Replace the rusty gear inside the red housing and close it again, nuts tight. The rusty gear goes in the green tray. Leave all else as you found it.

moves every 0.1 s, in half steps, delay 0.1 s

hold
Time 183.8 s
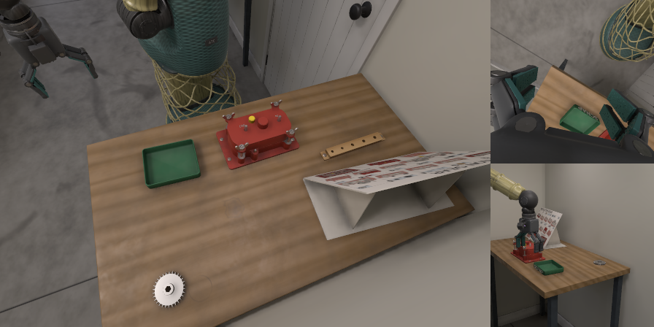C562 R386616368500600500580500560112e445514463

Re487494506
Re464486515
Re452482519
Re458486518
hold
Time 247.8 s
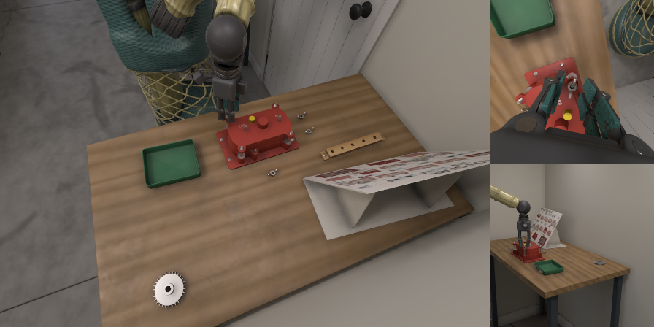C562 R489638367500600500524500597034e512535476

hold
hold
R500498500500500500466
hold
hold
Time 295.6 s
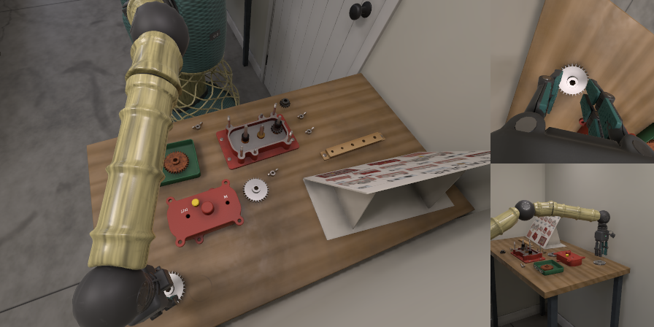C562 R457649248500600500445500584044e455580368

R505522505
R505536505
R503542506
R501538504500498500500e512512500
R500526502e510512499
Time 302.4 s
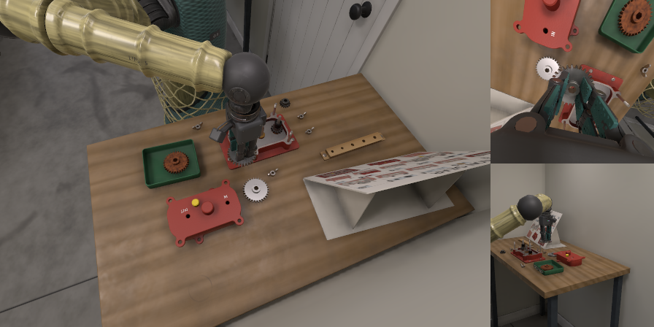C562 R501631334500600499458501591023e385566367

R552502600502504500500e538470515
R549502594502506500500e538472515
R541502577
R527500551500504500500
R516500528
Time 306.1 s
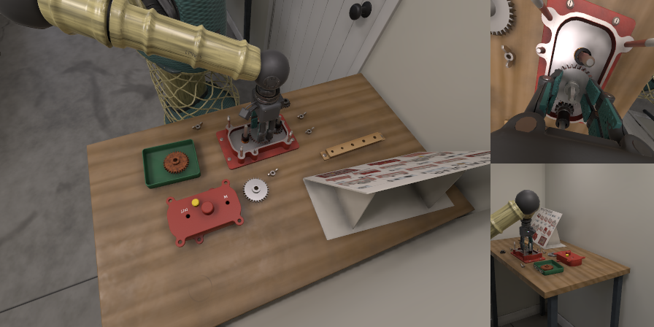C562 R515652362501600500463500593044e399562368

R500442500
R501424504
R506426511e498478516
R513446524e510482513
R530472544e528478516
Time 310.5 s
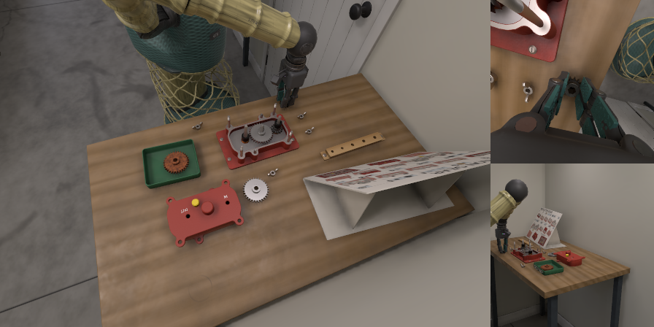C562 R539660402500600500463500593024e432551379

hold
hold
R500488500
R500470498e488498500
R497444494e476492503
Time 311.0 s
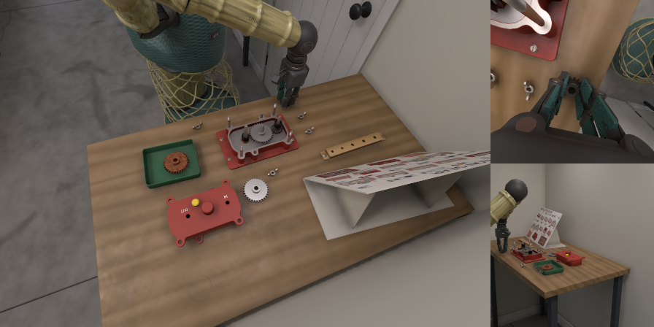C562 R539657402501600500463500593024e431551379

R492424489e467484507
R490408485e459480510
R487404478e459482510
R479420465500500502500e456490504
R471442449e453500494
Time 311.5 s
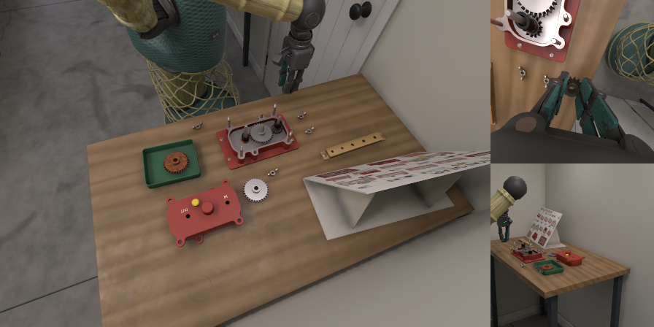C562 R535635397501600500463500593024e419547381

R458470431e445512483
R450490418e442520478
R447502410e440526476
R450504412e444528475
R450504418e449528479
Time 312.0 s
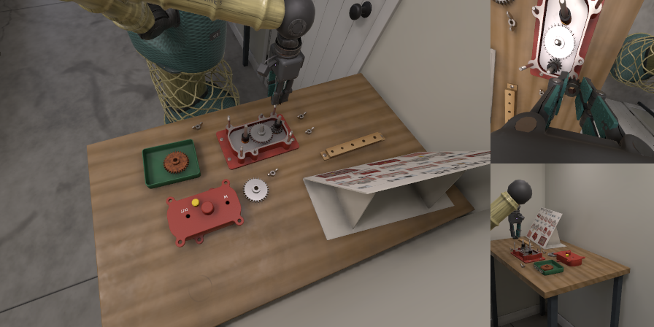C562 R524631377500600501463500593024e407551376

R455502425e455524484
R468502446e468518490
R482502468e483510494
R492500487
hold
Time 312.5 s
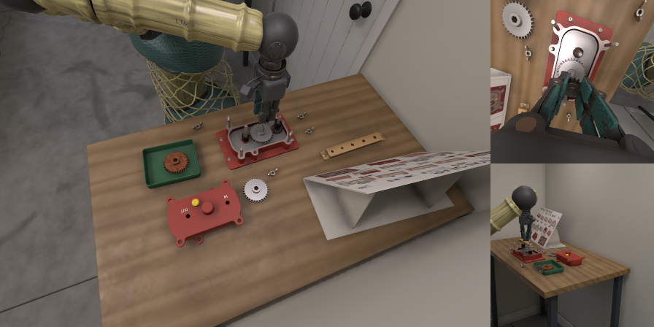C562 R515632362500600500463500593024e396557372

hold
hold
hold
R500514500500496500500
R500530500500492500500
R500542500500492500500
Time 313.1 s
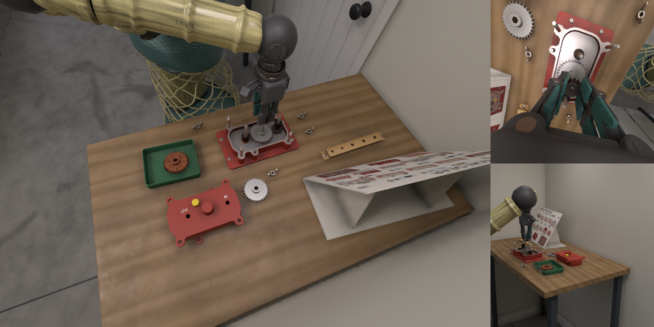C562 R515635362500600500461500592024e396558371

R500544500500494500500
R500538502
R500530502e501514490
R500524502
R500520502
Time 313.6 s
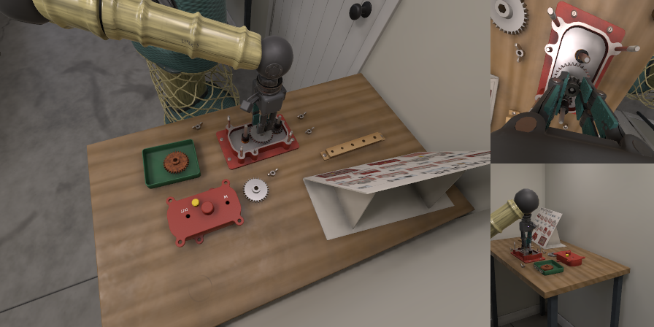C562 R515644362500600500458500591024e397561369

R500512502
hold
hold
R500502500500500500520
hold
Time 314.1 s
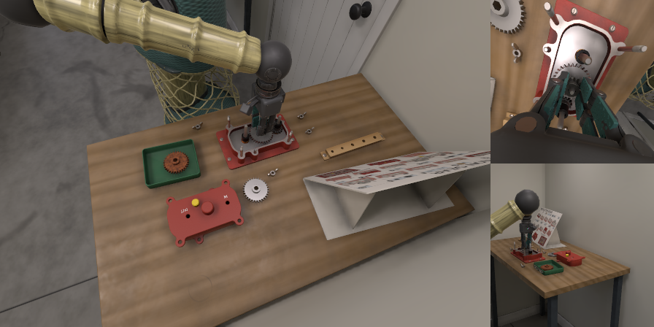C562 R515646362500600500458500591024e398562369

hold
hold
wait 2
R500486500
R498468500
R500448500
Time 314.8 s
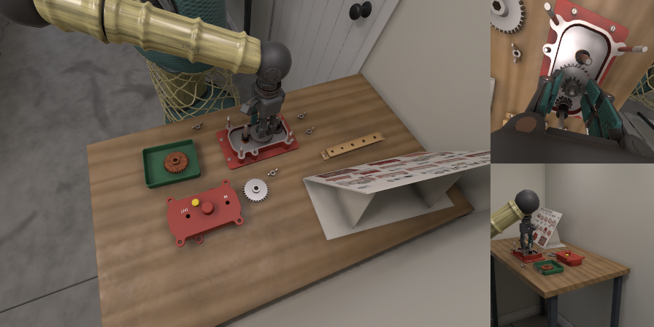C562 R515645362500600500458500591044e397561369

R499438494e491488509
R498450474
R497472446
R495492420
R493500402500502500500e504522483
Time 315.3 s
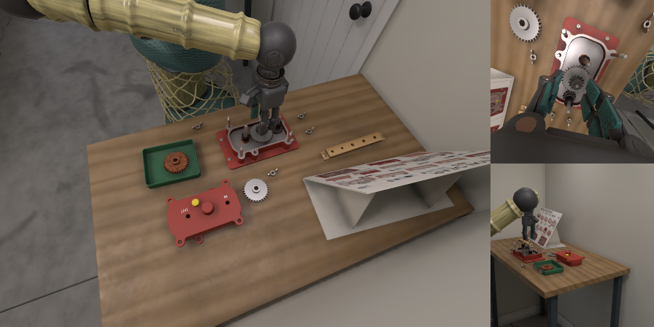C562 R514633354500600500458500591044e396561370

R491504392e507526481
R491508392498502500500e511526480
R493530404498502500500e515530480
R495554418498502500500e517532479
R495572436e515536478
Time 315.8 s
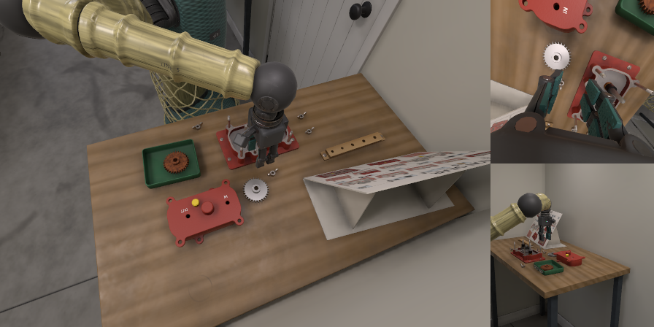C562 R512636329500600501459500591044e398567365

R497574450498502500500e513532480
R498560468e510526484
R500538482
R499516494
hold
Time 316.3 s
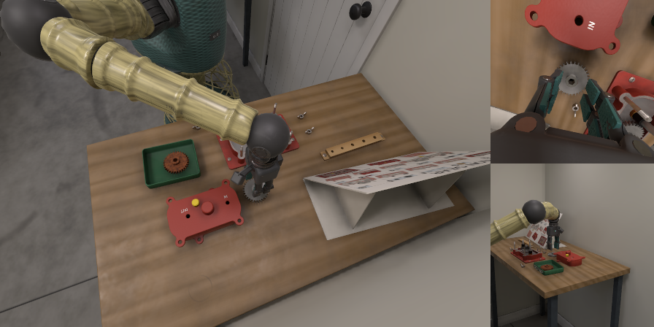C562 R511652316500600500461499592044e401575360

R502498502
hold
R502502502
R500512502
R498526502
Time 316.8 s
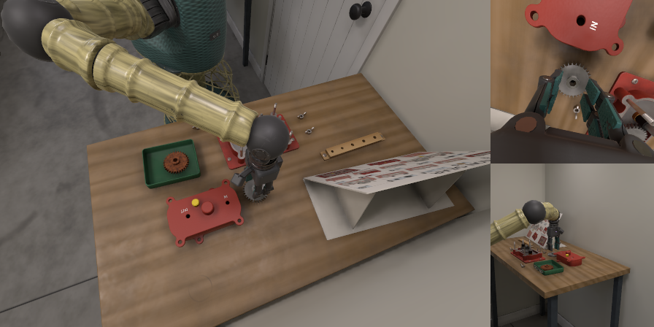C562 R512653316500600500461500592044e401575360

R498532502
R500530502
R500516502
hold
R500500500
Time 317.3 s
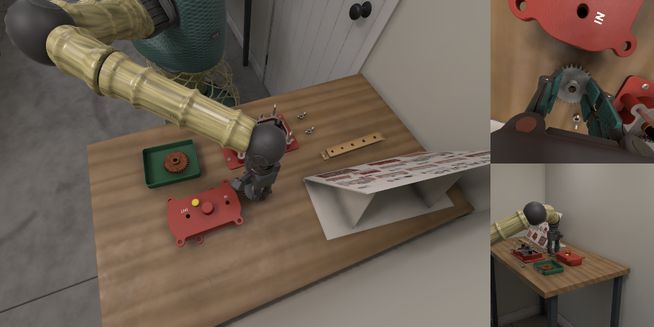C562 R511660316500600500461500592044e402576360

R500500500500500500460
R500500500500500500460
R500498502500500500460
R500498502500500500474
hold
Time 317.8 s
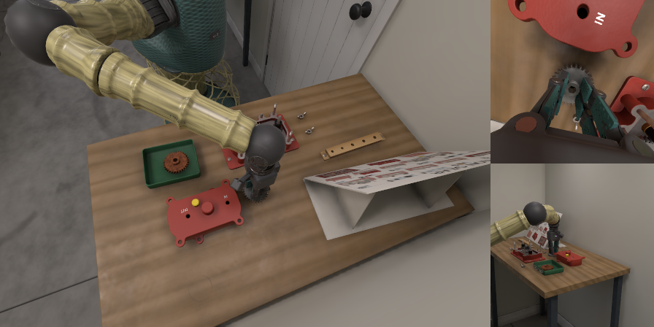C562 R511660316500600500461500592023e402576359

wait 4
R500484502
R501468504
R498440512e487482510
R495416525e482474515
R493402537e479466521
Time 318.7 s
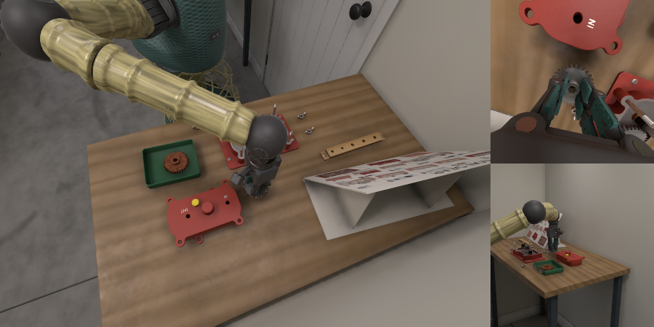C562 R511651318500600500461500592023e401574361

R494402547500502500500e479462523
R490418560e471464524
R484440575500502500500e467470523
R480468592e460478520
R478488602e460482518
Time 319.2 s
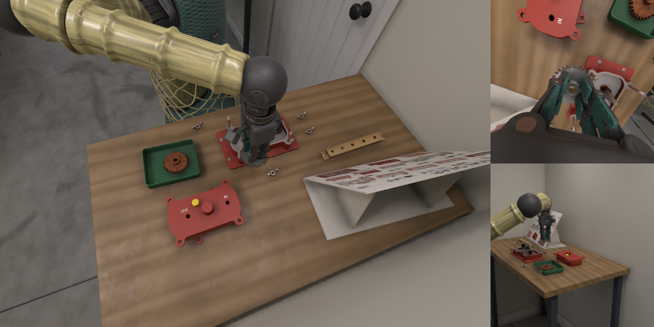C562 R507631336501600499462501593023e390564368

R479498600502502502500e464486515
R480502592
R485502569
R492500544502502500500
R497498521
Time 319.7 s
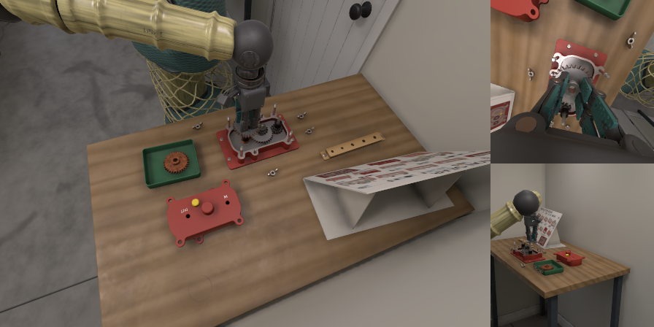C562 R502632356500600500463500593023e384562371

hold
hold
hold
R502510502
R504524501
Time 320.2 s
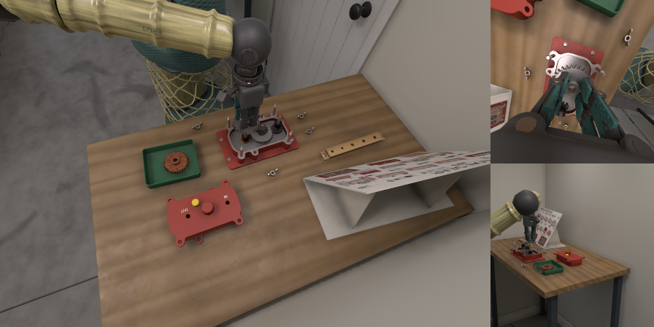C562 R502633357500600500464500593023e383561371

R502542502e507514489
R500548502498500500500e504518487
R500542502
R498530502
R500522500
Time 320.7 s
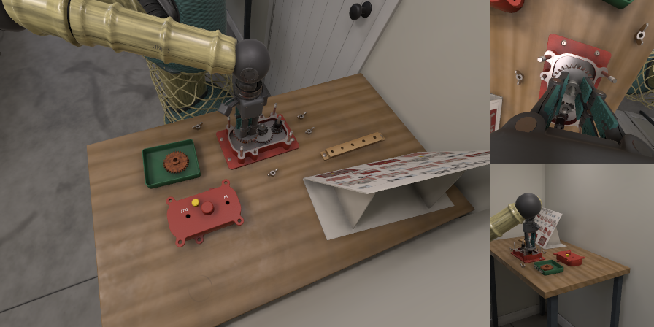C562 R502644357500600500464500593023e384565368

R498518500
R500510502
R500502502
hold
hold
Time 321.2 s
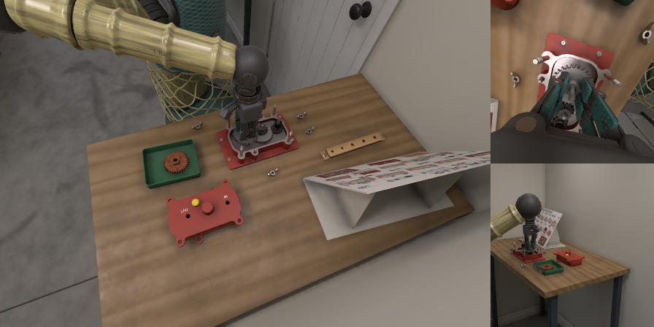C562 R502646357500600499464501593023e385565368

R502504502500500500521
hold
R500504502
R500504502
hold
hold
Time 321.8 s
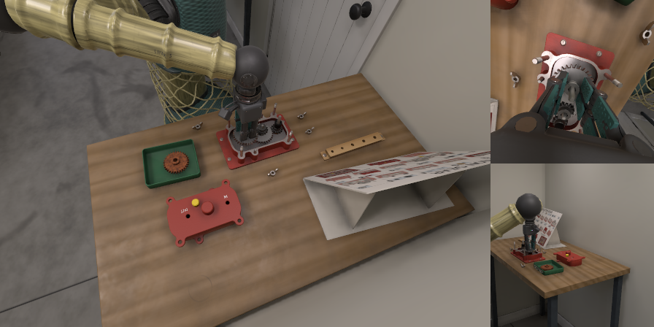C562 R502647357500600499464501593035e385565368

hold
R500500500
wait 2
R500498500
R500488500
R500474500
R500450502
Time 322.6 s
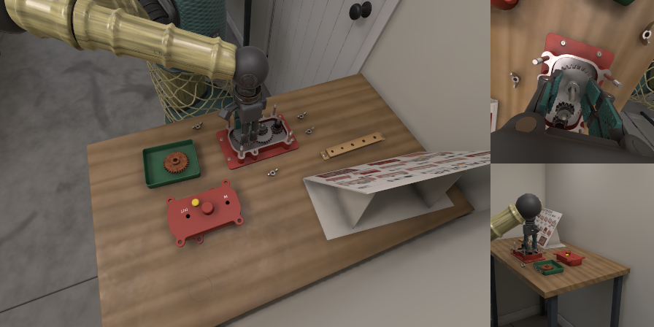C562 R502645357500600500464500593044e384565369

R500436498500502500506e493486511
R494446483500510500500e491492507
R487468465500520500500e489496506
R478486442500528500500e486504502
R472496427500534502500e486508498
